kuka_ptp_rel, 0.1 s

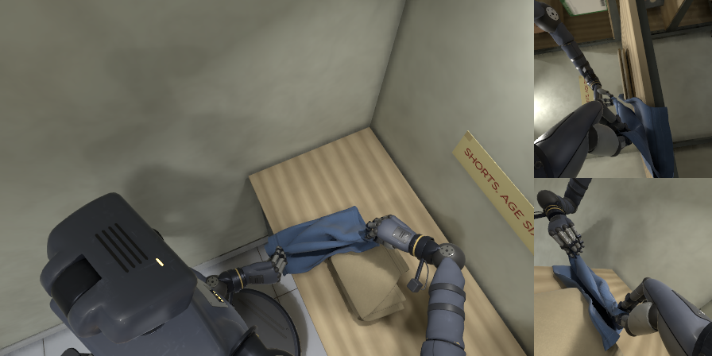R joints 46 50 -58 73 131 -67 -92, 521 -210 901, 2 44 -90, 2 90 44, 0, tips 14 39 124, 21 50 126, 4 51 125, -12 47 121, -28 49 109. L joints -10 24 -67 117 -68 -44 10, 328 -23 855, 88 14 -46, -26 94 -21, 0, tips 16 -39 125, 21 -52 126, 2 -47 125, -12 -47 122, -27 -49 110. Torso joints 753. Base. Camera 137 -238 1916, 32 34 -89, 60 -79 -9

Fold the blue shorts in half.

R: PTP_REL {A1 -0.18, A2 -0.43, A3 0.02, A4 -1.14, A5 -0.02, A6 -1.02, A7 -1.13}
L: PTP_REL {A1 0.93, A2 -0.17, A3 -0.67, A4 0.04, A5 3.34, A6 -0.88, A7 -4.47}
